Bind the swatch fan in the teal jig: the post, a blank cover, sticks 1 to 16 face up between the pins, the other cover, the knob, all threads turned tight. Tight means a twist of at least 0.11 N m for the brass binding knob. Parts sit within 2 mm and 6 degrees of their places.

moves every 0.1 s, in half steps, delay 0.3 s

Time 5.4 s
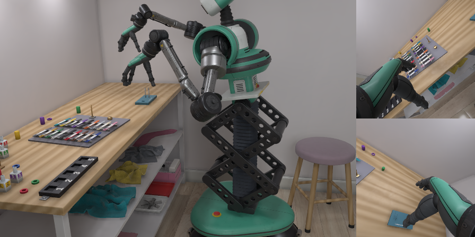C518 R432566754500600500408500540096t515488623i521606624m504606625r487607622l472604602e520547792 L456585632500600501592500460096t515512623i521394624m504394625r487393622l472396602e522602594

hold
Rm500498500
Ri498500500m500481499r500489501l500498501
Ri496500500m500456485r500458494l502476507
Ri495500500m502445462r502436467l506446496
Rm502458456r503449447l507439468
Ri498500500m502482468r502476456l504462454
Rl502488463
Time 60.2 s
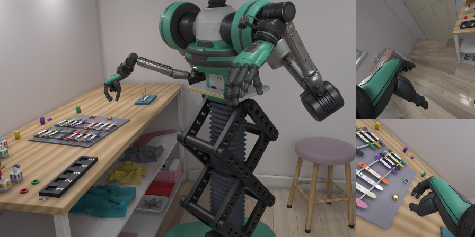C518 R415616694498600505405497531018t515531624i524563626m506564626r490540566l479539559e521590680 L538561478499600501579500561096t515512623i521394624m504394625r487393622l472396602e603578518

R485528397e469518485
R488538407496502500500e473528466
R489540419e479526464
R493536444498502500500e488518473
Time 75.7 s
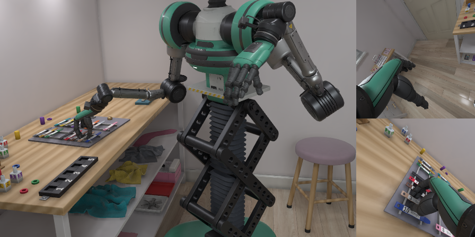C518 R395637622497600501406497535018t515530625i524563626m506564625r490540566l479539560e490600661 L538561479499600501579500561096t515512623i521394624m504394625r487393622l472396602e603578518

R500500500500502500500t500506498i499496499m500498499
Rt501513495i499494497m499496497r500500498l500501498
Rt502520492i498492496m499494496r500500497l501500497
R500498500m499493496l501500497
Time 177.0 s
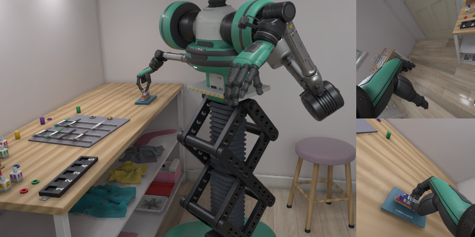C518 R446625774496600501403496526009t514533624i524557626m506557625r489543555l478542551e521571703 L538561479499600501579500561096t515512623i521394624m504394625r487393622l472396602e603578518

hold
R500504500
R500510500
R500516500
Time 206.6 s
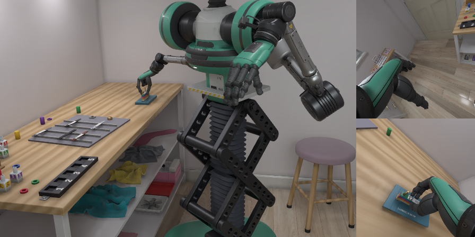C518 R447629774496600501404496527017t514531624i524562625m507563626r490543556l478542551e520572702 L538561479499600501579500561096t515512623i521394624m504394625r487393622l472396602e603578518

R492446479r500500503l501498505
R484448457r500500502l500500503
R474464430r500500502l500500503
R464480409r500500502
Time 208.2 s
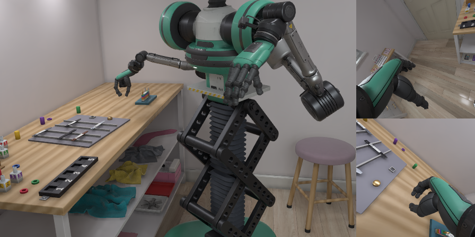C518 R424617715497600502404496529020t515529624i523564625m507565626r490540566l479539560e530581689 L538561479499600501579500561096t515512623i521394624m504394625r487393622l472396602e603578518

R457498395500500500500e457494532
R459500397500502500500e448518500
R461502397e439538473
R459500395
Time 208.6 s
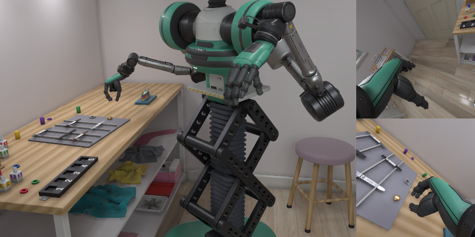C518 R415617693497600501405496530020t515529624i523564625m507565626r490540566l479539560e523585688 L538561478499600501579500561096t515512623i521394624m504394625r487393622l472396602e603578518

R459502395
R459504397500502500500
R459508397
R459514397
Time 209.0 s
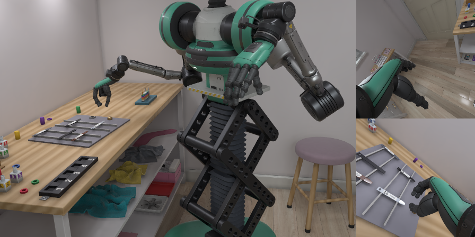C518 R406617671497600501405496531020t515529624i523564625m507565626r490540566l479539560e510590686 L538561479499600501579500561096t515512623i521394624m504394625r487393622l472396602e603578518

R459520399
R461526401498502500500e441512449
R464532407
R469534418
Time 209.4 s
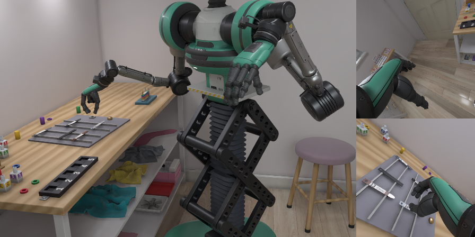C518 R397619649497600502405496532020t515529624i523564625m507565626r490540566l479539560e495596677 L538561479499600501579500561096t515512623i521394624m504394625r487393622l472396602e603578518

R479532442
R487526465
R495520486
R498512496
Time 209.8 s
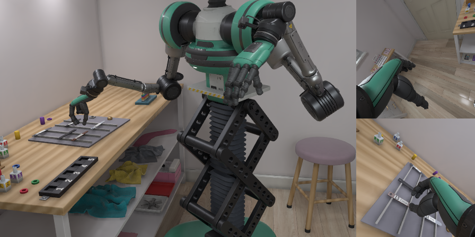C518 R389625629497600501406497533020t515529624i523564625m507565626r490540566l479539560e484598666 L538561479499600501579500561096t515512623i521394624m504394625r487393622l472396602e603578518

R500504502
hold
hold
R500500500
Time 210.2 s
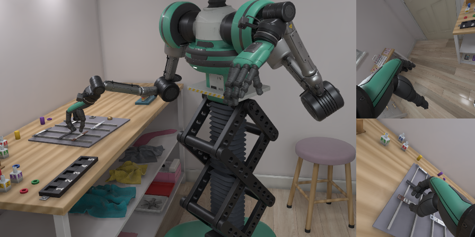C518 R388630624497600501406497533020t515529624i523564625m507565626r490540566l479539560e483599662 L538561479499600501579500561096t515512623i521394624m504394625r487393622l472396602e603578518

hold
R500506500
R500514500
R502522500500502500500
R502528502
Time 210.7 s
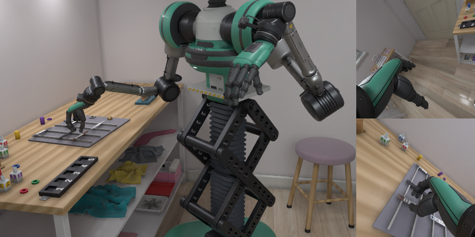C518 R388630625497600501406496533020t515529624i523564625m507565626r490540566l479539560e483599662 L538561479499600501579500561096t515512623i521394624m504394625r487393622l472396602e603578518

R500526502
R500520500
R500512500
R500506500
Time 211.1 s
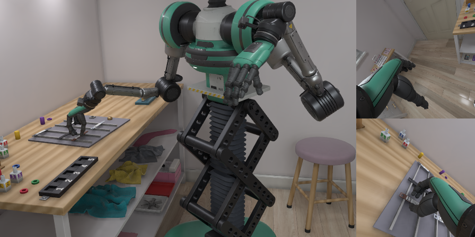C518 R388635625497600501406497534020t515529624i523564625m507565626r490540566l479539560e484599662 L538561479499600501579500561096t515512623i521394624m504394625r487393622l472396602e603578518

R500502500
Rt500502500i500498500m500497500
Rt500505500i500496500m500494500
Ri500496500
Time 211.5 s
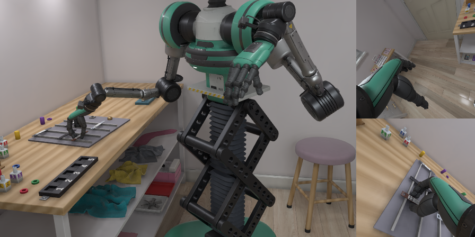C518 R388637625497600501406497534020t515529624i523564625m507565626r490540566l479539560e484599662 L538561479499600501579500561096t515512623i521394624m504394625r487393622l472396602e603578518

Rt500504500i500495500m500494500
Rt500499500i500495500m500497500
Rt500501500i500499500m500498499
Rt501508498i500498499m499497498r500500499l500500499
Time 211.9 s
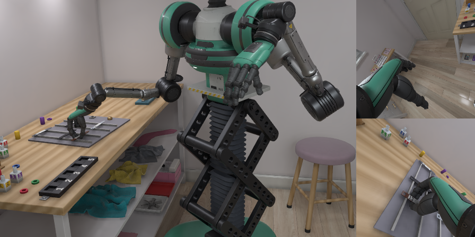C518 R388637625497600501406496534013t515533624i523561625m507560626r490540566l479539560e484599662 L538561479499600501579500561096t515512623i521394624m504394625r487393622l472396602e603578518

Rt501516495i499497498m499495497r500500497l500500497
R500490500t502519493i499493497m499492496
R500476502t501517494r500500497l501500497
R503456510i499491497m500491496r500500497l501501497
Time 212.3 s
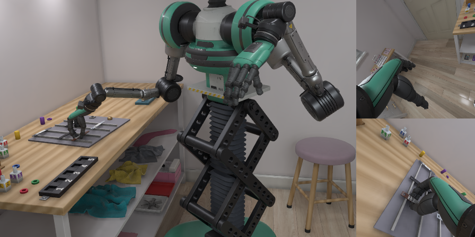C518 R388637625497600501406496534011t515533625i524559625m506558625r490540565l479539559e484599662 L538561479499600501579500561096t515512623i521394624m504394625r487393622l472396602e603578518

R510440523
R520440548r500500497l500500498e511494537
R528448574r500501497l500500498e527490554
R534458589500498498500
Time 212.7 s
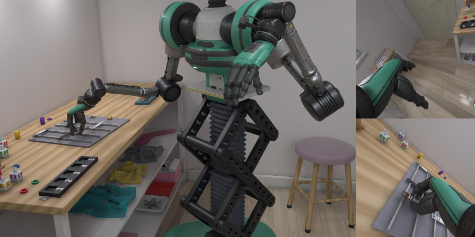C518 R388631626496600501406496534009t516535624i524559625m506558625r490540561l479540555e484599663 L538561478499600501579500561096t515512623i521394624m504394625r487393622l472396602e603578518

R536466595r500501498l500501498
R539474599500498500500
R539478599500498500500
R539480601502498500500r499501499l500501499
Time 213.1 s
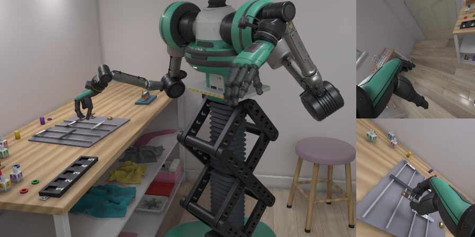C518 R394620642497600500406497533009t516535624i524559625m507558625r490541558l479540553e490597672 L538561479499600501579500561096t515512623i521394624m504394625r487393622l472396602e603578518

R539484601502498500500
R539490601500496500500
R539494601r500502499e563468533
R539496603500498500500
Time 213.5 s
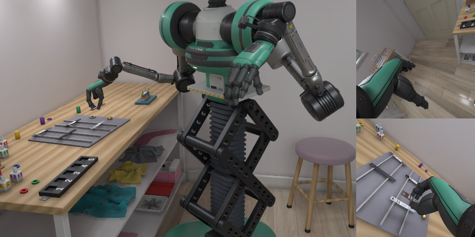C518 R403616663497600501405496531009t516535624i524559625m507558625r490541557l478541552e503593683 L538561479499600501579500561096t515512623i521394624m504394625r487393622l472396602e603578518

R539498603502498500500
R541500603502498500500e556444539
R541500601e554438542
R539498601500498500500e544452524
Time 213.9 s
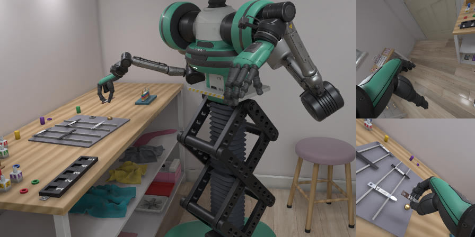C518 R411614685497600500404497529009t516535624i524559625m507558625r490543556l478542551e517587689 L538561479499600501579500561096t515512623i521394624m504394625r487393622l472396602e603578518

R539500601500496500500e534476503
R539500603e528480502
R541500601500498500500
R541500601500498500500
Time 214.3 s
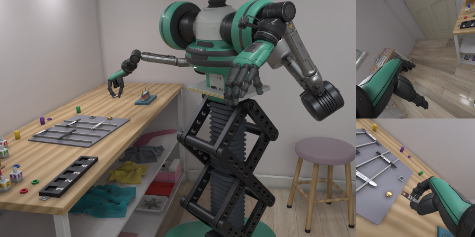C518 R420614707497600501404497527009t516535624i524559625m507558625r490543556l478542551e528576696 L538561479499600501579500561096t515512623i521394624m504394625r487393622l472396602e603578518

R539500603502498500500
R539500603502498500500e499490508
R539500601e488506503
R539500601500498500500e480514502
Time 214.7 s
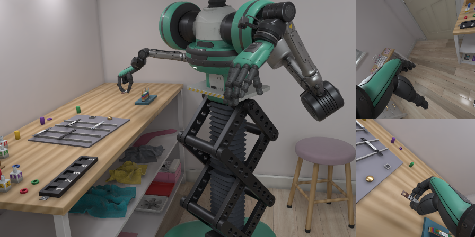C518 R428614729497600501403497525009t516535624i524559625m507558625r490543556l478542551e533571697 L538561479499600501579500561096t515512623i521394624m504394625r487393622l472396602e603578518

R539500601e475504512
R539504599
R538506597502498500500
R533510581
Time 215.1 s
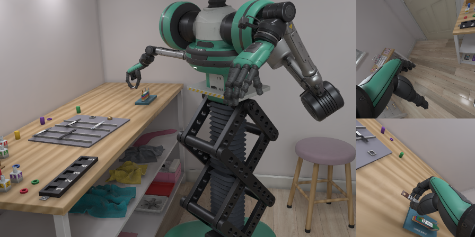C518 R436614751496600501403496524009t516535624i524559625m507558625r490543556l478542551e531570699 L538561479499600501579500561096t515512623i521394624m504394625r487393622l472396602e603578518

R525512562
R515510539
R508506521
R503504510
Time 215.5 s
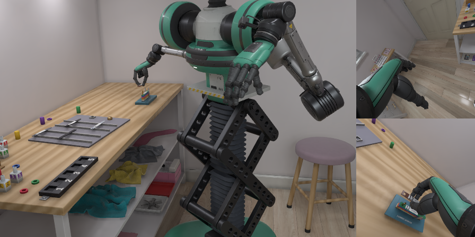C518 R444616770496600501403496523009t516535624i524559625m507558625r490543556l478542551e525568703 L538561479499600501579500561096t515512623i521394624m504394625r487393622l472396602e603578518

hold
hold
hold
R504502500500498498500
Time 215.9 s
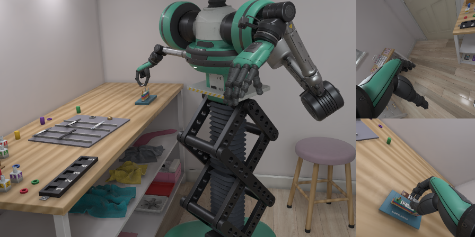C518 R445617774496600501403496523009t516535624i524559625m507558625r490543556l478542551e522567705 L538561479499600501579500561096t515512623i521394624m504394625r487393622l472396602e603578518

R506504499
R506504497500498500500
R506508497500498500500
R504510498500498500500
R502514500
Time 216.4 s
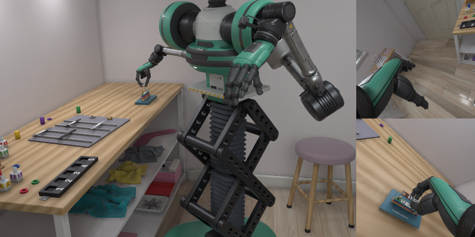C518 R446618774497600501402497522009t516535624i524559625m507558625r490543556l478542551e522567705 L538561479499600501579500561096t515512623i521394624m504394625r487393622l472396602e603578518

R500516500
R498514500
R498510500
R500508500
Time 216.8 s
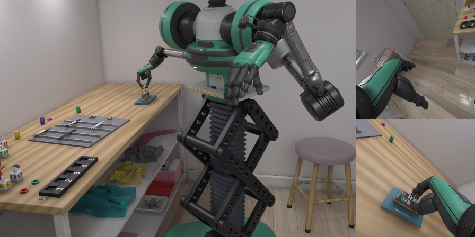C518 R447621774497600501402497521009t516535624i524559625m507558625r490543556l478542551e522568705 L538561479499600501579500561096t515512623i521394624m504394625r487393622l472396602e603578518

R500506500
R500506500
hold
hold
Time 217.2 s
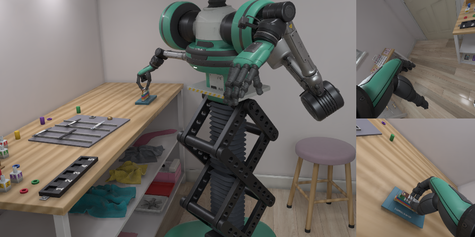C518 R447623774497600501402497521009t516535624i524559625m507558625r490543556l478542551e522569704 L538561479499600501579500561096t515512623i521394624m504394625r487393622l472396602e603578518

hold
R500502500
R502504500
R500506500
R500506500
R498504500
